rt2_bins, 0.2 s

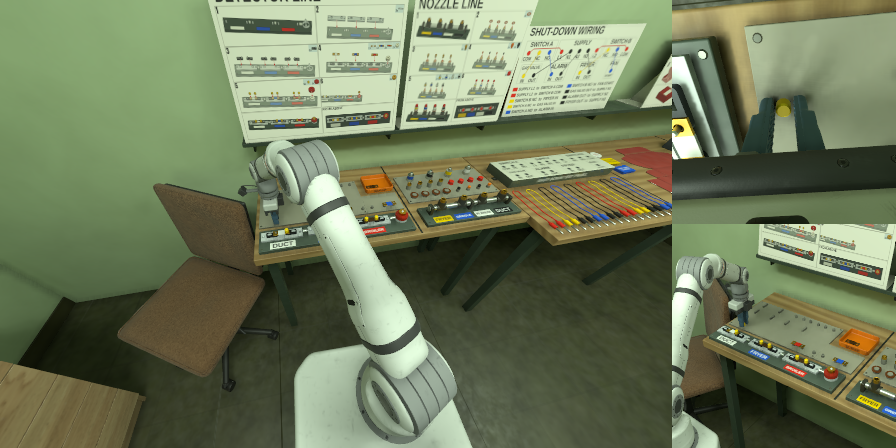R 658 276 7, 1 0 -100, 100 5 1, 17. Camera 4 138 627, 69 -11 -72, -15 -99 0

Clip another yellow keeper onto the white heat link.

0 128 128 128 128 128 128 255
